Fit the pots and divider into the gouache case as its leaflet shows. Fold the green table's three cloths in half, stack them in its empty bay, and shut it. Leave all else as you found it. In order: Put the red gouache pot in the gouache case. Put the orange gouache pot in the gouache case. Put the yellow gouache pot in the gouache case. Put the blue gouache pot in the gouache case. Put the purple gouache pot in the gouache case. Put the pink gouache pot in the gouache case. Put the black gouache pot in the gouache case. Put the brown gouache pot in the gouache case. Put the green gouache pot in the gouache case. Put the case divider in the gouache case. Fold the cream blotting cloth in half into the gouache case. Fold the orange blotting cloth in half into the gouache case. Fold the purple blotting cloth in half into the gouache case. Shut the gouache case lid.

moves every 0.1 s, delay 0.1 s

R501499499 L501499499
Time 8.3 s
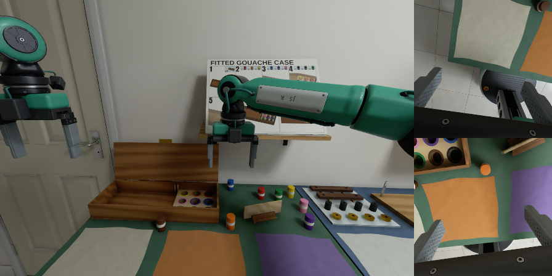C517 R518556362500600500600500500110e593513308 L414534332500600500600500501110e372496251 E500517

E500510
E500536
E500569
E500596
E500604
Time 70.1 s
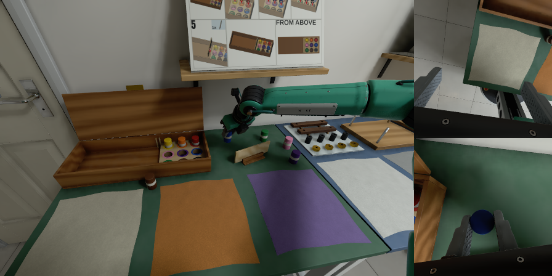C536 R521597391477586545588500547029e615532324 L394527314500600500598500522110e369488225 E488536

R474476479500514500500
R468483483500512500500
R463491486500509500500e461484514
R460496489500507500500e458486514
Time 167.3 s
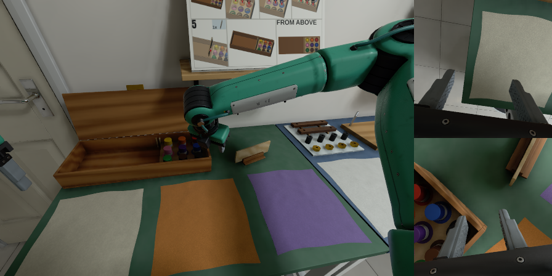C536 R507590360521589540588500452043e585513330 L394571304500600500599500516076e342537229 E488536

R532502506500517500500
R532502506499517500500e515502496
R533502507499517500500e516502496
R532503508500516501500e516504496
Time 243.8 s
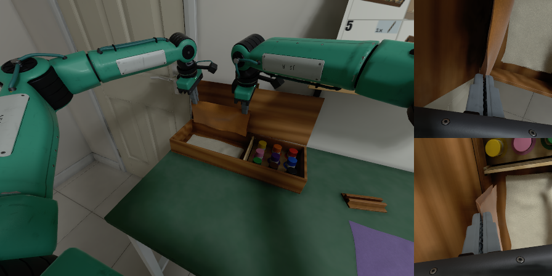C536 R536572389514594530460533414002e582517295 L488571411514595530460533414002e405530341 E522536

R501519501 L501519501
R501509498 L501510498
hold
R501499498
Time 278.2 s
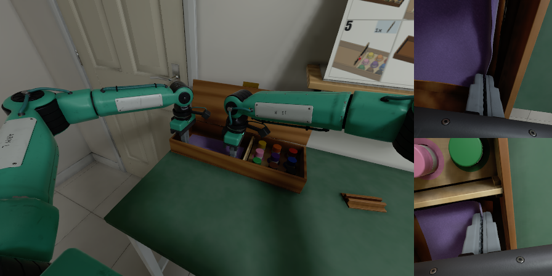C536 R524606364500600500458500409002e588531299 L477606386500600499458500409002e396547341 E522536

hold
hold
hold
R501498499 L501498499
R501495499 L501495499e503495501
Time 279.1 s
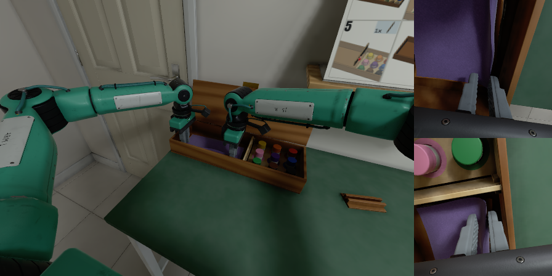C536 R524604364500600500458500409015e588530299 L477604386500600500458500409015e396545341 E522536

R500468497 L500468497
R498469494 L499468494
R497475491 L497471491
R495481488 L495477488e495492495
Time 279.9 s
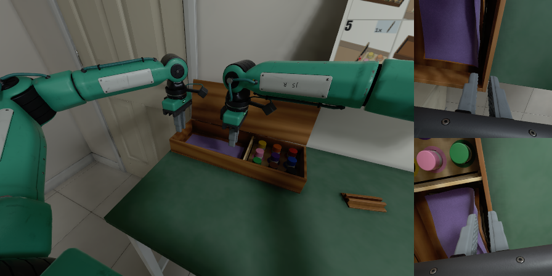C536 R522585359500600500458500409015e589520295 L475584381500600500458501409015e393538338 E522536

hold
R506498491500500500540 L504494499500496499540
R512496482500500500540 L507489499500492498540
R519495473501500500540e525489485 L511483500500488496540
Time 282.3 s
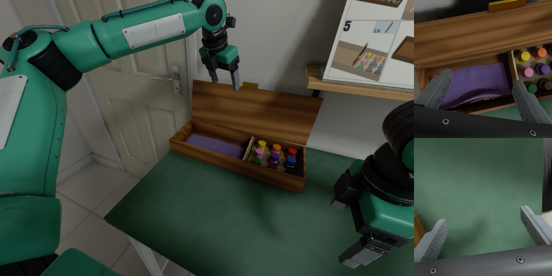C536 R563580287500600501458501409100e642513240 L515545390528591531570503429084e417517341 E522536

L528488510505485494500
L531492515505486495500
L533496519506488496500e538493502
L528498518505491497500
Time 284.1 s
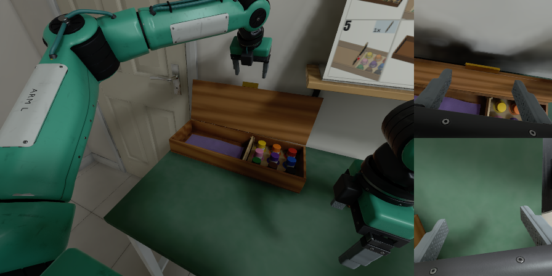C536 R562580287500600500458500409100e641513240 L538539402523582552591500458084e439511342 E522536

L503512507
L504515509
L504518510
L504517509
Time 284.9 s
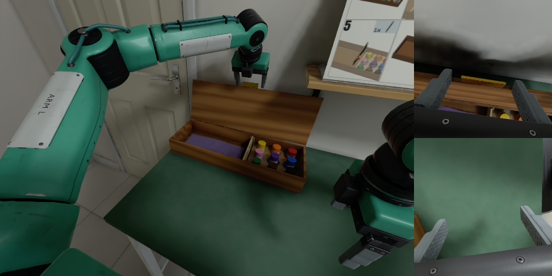C536 R562580287500600500458500409100e641513240 L541550409523582552591500458084e442517345 E522536

hold
hold
L499499499500500499497
hold
L499499499500500500497
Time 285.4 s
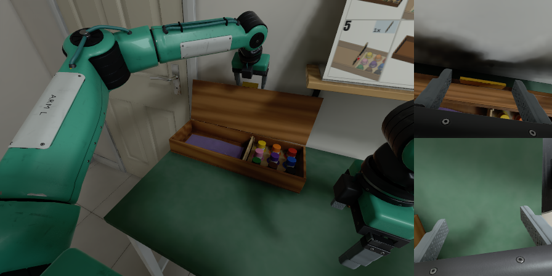C536 R562580287500600500458500409100e641513240 L541551409524582552591500458080e442517345 E522536

hold
L499499499500500500497
hold
L499499499500500500497
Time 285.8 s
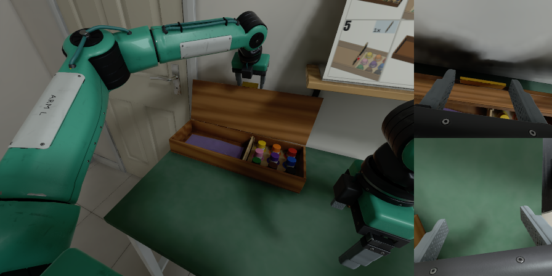C536 R562580287500600500458500409100e641513240 L541551409524582552591500458074e442517345 E522536

hold
L499499499500500500497
hold
L499499499500500500497
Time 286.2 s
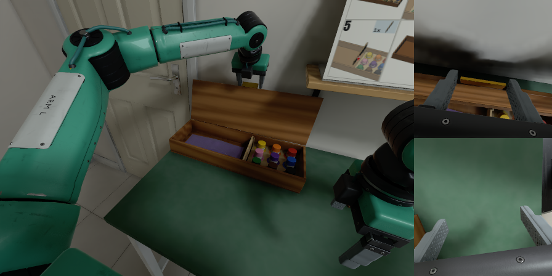C536 R562580287500600500458500409100e641513240 L541551409524582552591500458068e442517345 E522536

hold
L500499499500500500497
hold
L499499499500500500497
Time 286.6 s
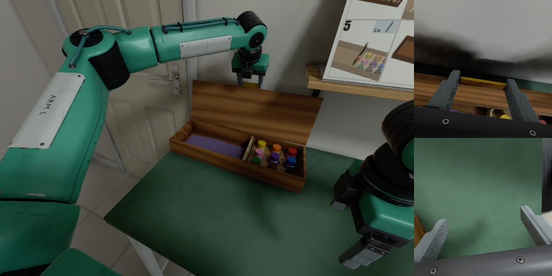C536 R562580287500600500458500409100e641513240 L541551409524582552591500458062e442517345 E522536

hold
L499499499500500500497
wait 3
L498498495501500499500
L496497490502500499500
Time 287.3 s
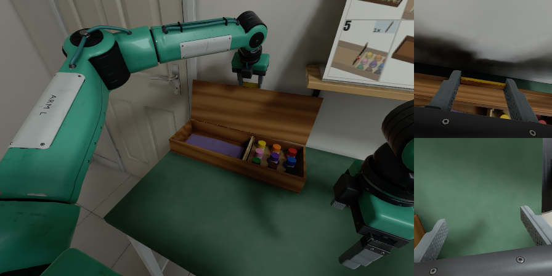C536 R562580287500600500458500409100e641513240 L541551409524582552591500458060e442517345 E522536

L493496484502500499500
L491496479502501499500
L490497478502501499500e483495496
L490498478502500499500e483494495
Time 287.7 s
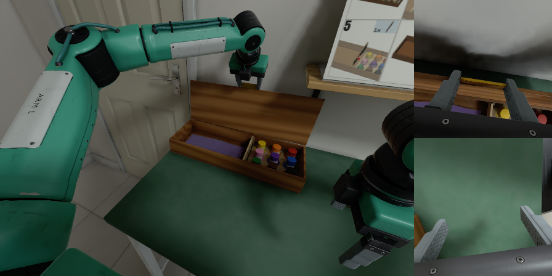C536 R562580287500600500458500409100e642513240 L538549402525579555591500458060e437516344 E522536

L490499478502500499500
L491500478502500499500
L491502478502501499500
L491503478502501499500
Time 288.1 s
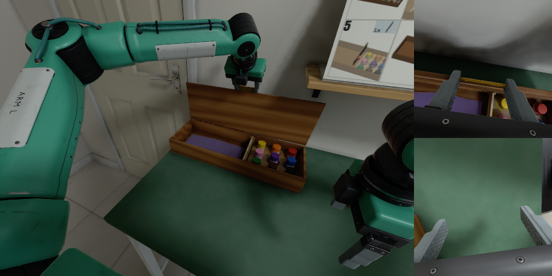C536 R562580287500600500458500409100e642513240 L534550394526577558591500459060e430514342 E522536

R500499499 L491504478502500499500
L491506478501500499500e487499497
L491507479501501499500e488498496
L491508479502501499500
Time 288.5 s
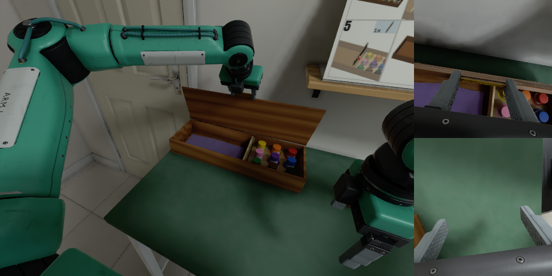C536 R563580287500600500458500409100e642513240 L531552386527575560591500459060e424513341 E522536

L492509480502500498500
L492510481502500498500
L492511481
L493512482501500499500
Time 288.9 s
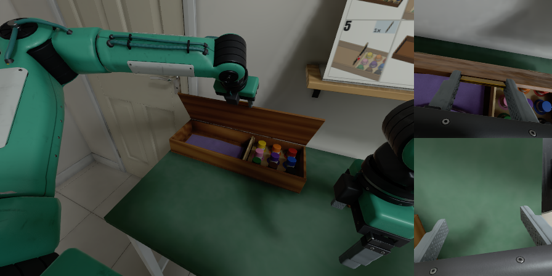C536 R563580287500600500458500409100e642513240 L526556378529572563591500458060e418513339 E522536

L493513482502500499500
L493514483502500498500
L494515484502501498500e494504500
L494516484502501499500
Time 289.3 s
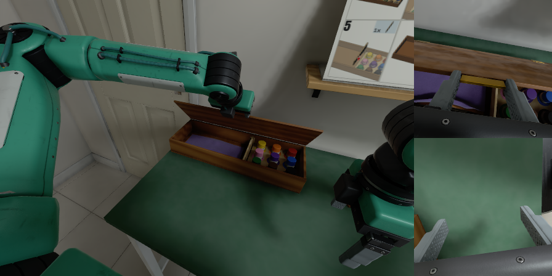C536 R563580287500600500458500409100e642513240 L524561371530570565591500459060e415515339 E522536

L494517485502500499500
L495518486502500498500
L495518487
L496518488502501499500
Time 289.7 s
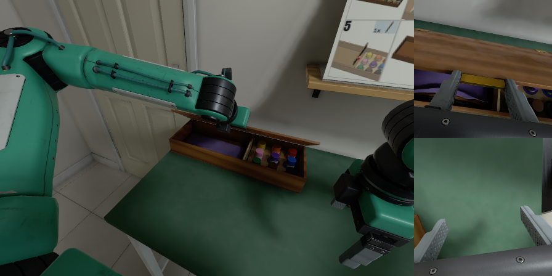C536 R563580287500600500458500409100e642513241 L521569365531566568591500459060e413517340 E522536

L496519489502500499500
L496520489502500498500e502508504
L497520490502500498500
L497521491502501499500
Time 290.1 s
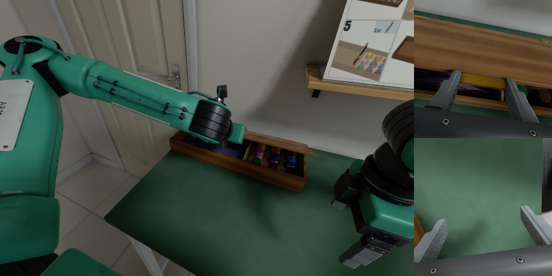C536 R563580287500600500458500409100e642513241 L519577361532564570591500459060e413520341 E522536

L498521492502501499500
L498521493502500498500
L499521494503500499500e505512508
L499521495502501499500e507512506
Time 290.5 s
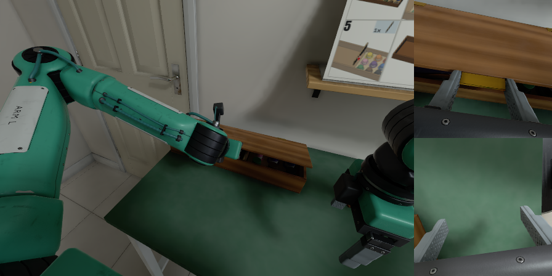C536 R563580287500600500458500409100e642513241 L517586358533561572591500459060e415525344 E522536

L500517497502501499500
L500513497
L501509498501500499500
L501507498
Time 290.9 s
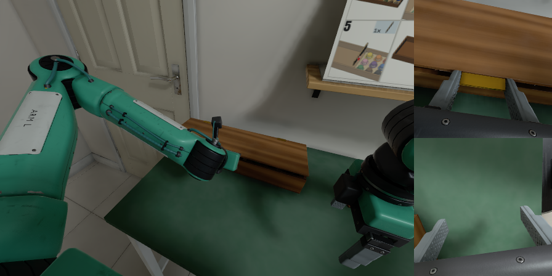C536 R563580287500600500458500409100e642513240 L517594357533559574591500459060e417529346 E522536

L501505499
L501504499
hold
hold
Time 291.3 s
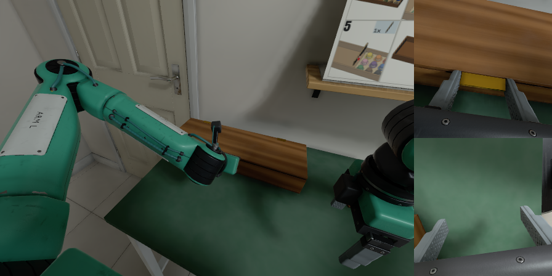C536 R563580287500600500458500409100e642513241 L517596357533558574591500459060e418532347 E522536

L501498499501501499500
hold
hold
L501500499
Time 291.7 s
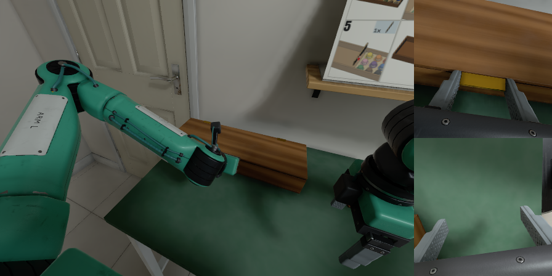C536 R563580287500600500458500409100e642513240 L517596357534557575591500459060e418532347 E522536

hold
L501500499
hold
hold
L501499499500501500524
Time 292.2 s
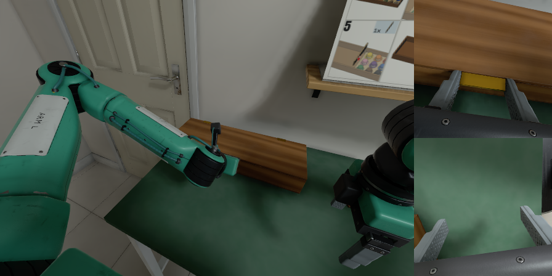C536 R563580287500600500458500409100e642513240 L517597357534557575591500459060e418533347 E522536

hold
hold
hold
L498497497500500500521
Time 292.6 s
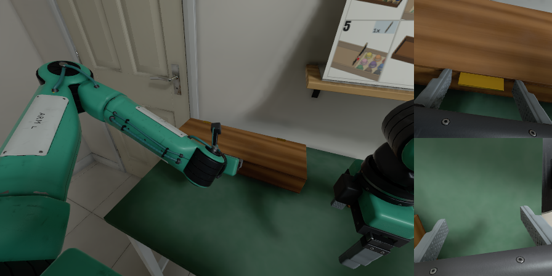C536 R563580287500600500458500409100e642513241 L517597357534557574591500458084e418533347 E522536

L496493492e499493498
L492487486e496490495
L487482480e491488493
L481480481498500501500
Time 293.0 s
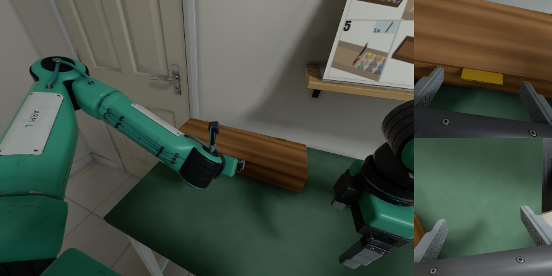C536 R563580287500600500458500409100e642512241 L515593353534557574591500458105e417530346 E522536

L475481487494500503500
L471484494491500504500
L469485497490500504500
L468485499490500505500e457495475
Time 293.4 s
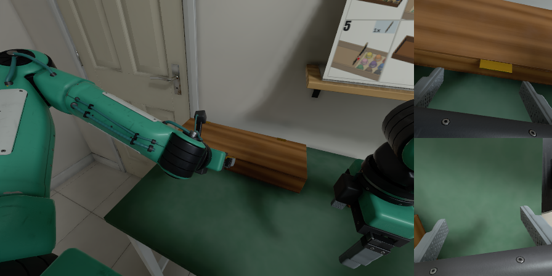C536 R563580287500600500458500409100e642513241 L505586348532565569591500458105e405526340 E522536

L468484499491500505500
L469484498491499505500
L468485498490499505500
L472486499491500504500
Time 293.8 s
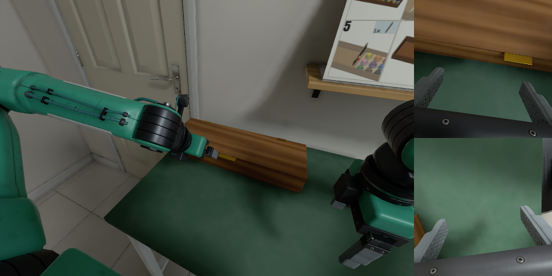C536 R563580287500600500458500409100e642513241 L491580348527576559591500458105e387525330 E522536

L478489499494500503500
L486493499496500502500
L494496499
hold
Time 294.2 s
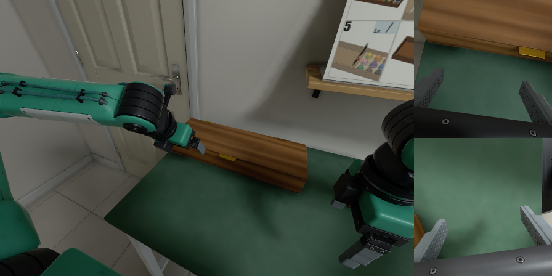C536 R563580287500600500458500409100e642513241 L483576347525582552591499458105e377529323 E522536

hold
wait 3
L501499499
hold
hold
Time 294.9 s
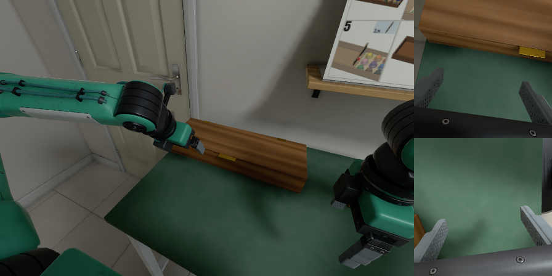C536 R563580287500600500458500409100e642513241 L483576347524582552591500458105e377529323 E522536

hold
hold
hold
hold
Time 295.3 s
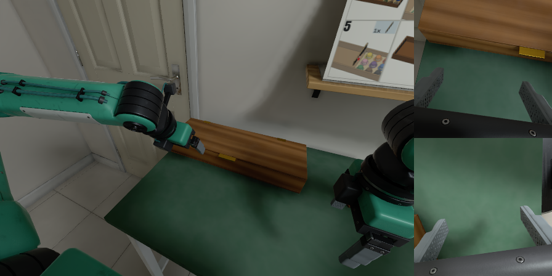C536 R563580287500600500458500409100e642513241 L483576347524582552591500458105e377529323 E522536

hold
hold
hold
hold
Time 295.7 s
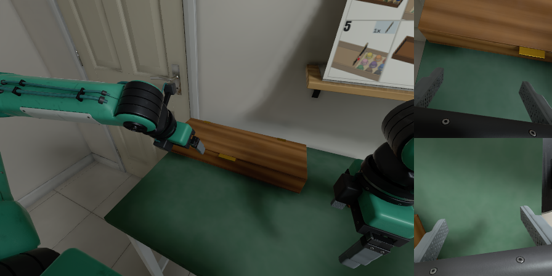C536 R563580287500600500458500409100e642513241 L483576347524582552591500458105e377529323 E522536

done
